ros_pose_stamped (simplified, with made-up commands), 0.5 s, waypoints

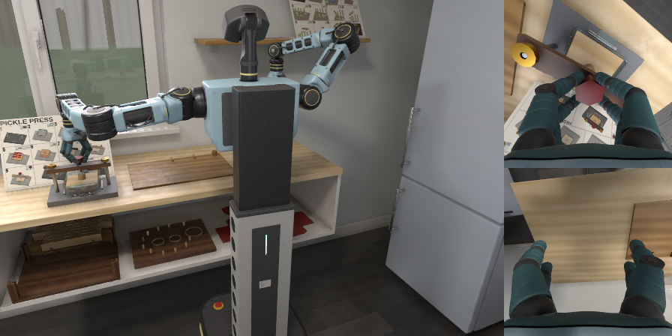R 348 -218 317, 0 0 -100, 0 100 0, 112, tips 19 -66 131, 19 66 131, -19 66 131, -19 -66 131. L 276 626 150, 0 0 -100, -55 83 0, 13, tips 19 17 130, 19 -13 133, -19 -16 130, -19 20 131. Base. Camera -1171 376 656, 88 -28 -38, -30 -95 1
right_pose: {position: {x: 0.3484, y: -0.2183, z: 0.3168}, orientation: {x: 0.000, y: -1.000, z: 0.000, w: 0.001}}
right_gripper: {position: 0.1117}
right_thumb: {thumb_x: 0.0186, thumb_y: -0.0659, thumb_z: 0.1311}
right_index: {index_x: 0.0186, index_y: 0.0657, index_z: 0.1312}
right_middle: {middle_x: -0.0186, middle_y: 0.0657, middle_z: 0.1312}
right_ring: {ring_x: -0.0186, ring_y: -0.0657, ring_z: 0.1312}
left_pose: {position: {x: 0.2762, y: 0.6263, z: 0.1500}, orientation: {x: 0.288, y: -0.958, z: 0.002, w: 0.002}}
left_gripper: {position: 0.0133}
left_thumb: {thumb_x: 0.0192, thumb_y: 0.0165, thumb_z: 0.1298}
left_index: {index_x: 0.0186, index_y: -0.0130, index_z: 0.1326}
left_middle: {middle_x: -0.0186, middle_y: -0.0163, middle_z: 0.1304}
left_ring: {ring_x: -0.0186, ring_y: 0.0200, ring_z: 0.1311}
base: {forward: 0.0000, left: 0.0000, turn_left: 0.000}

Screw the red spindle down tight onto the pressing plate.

right_pose: {position: {x: 0.3478, y: -0.2180, z: 0.3170}, orientation: {x: 0.000, y: -1.000, z: -0.001, w: 0.001}}
left_pose: {position: {x: 0.2758, y: 0.6277, z: 0.1499}, orientation: {x: -0.313, y: -0.950, z: -0.001, w: 0.001}}
left_gripper: {position: 0.0004}
left_thumb: {thumb_x: 0.0187, thumb_y: 0.0098, thumb_z: 0.1273}
left_index: {index_x: 0.0186, index_y: 0.0094, index_z: 0.1220}
left_middle: {middle_x: -0.0186, middle_y: -0.0015, middle_z: 0.1249}
left_ring: {ring_x: -0.0186, ring_y: 0.0026, ring_z: 0.1243}
base: {forward: -0.0001, left: 0.0001, turn_left: 0.000}
